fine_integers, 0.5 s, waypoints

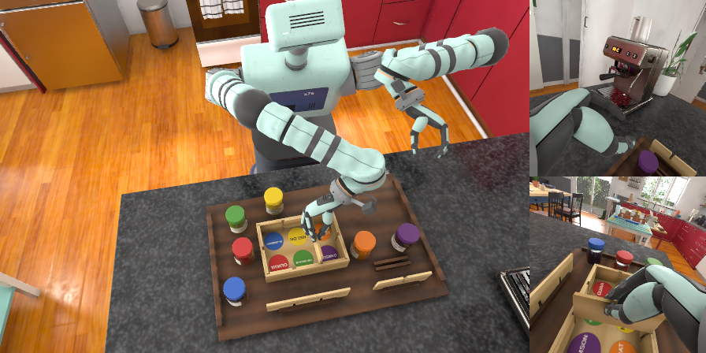R 611 -28 106, 48 -10 -87, -18 -98 2, 0, tips 13 32 104, 22 42 106, 3 47 106. L 506 232 244, 79 -29 -54, -35 -94 0, 27, tips 13 -20 104, 18 -59 105, 3 -59 105. Base. Camera 928 -144 856, -56 1 -83, 10 99 -5
61129,-2829,10572,29684,-2605,7675,0,1315,3212,10437,2219,4244,10566,326,4665,10639,50562,23163,24385,25809,-4614,14055,2713,1301,-1950,10420,1778,-5927,10527,348,-5920,10493,0,0,0

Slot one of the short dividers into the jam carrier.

61085,-2898,9565,29632,-2600,7878,7,1904,5083,9655,1710,3167,10045,410,3833,10196,50559,23164,24397,25817,-4623,14057,2704,1316,-1925,10423,1774,-5977,10530,351,-5941,10500,-1,-5,-2
